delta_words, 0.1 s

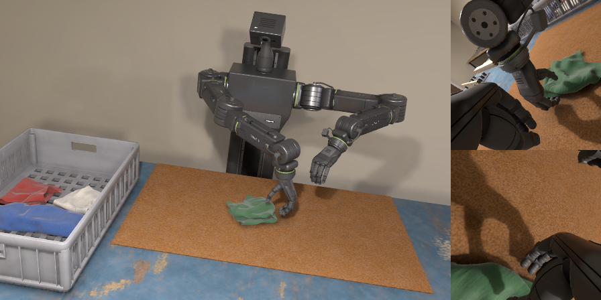R 242 768 1289, -50 87 5, 86 50 -10, 40, tips 13 13 105, 18 66 105, 3 66 105, -10 66 102, -23 68 92. L 369 680 1329, -8 99 -7, 72 11 68, 5, tips 13 -30 105, 17 -47 106, 3 -48 105, -10 -48 103, -23 -50 92. Base. Camera 807, 4 41 91, 99 -10 0

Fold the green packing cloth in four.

R right 14 near 1 tipaway 0 open 1t500500500i500500501m500501501r500500500l500500500 L right 0 open 1t500500500i500500500l500500500
